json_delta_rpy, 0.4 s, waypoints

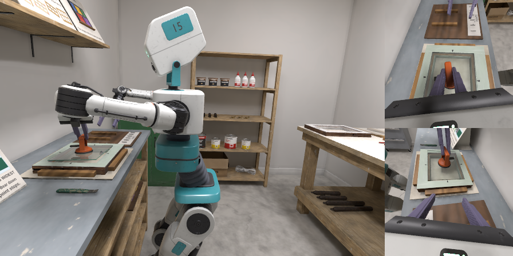R 477 -300 129, 16 69 -71, 97 -22 0, 87. L 494 -29 121, 12 -59 -80, -97 -23 3, 22. Base. Camera -1 1031 412, -2 -98 -21, -100 1 4

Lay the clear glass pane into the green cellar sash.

{"right": {"position": {"x": -0.2, "y": -0.3, "z": 0.1}}, "left": {"position": {"x": 1.1, "y": -1.1, "z": -3.5}, "rotation": {"roll": -0.9, "pitch": -1.0, "yaw": -0.1}, "grip": 0.00}}
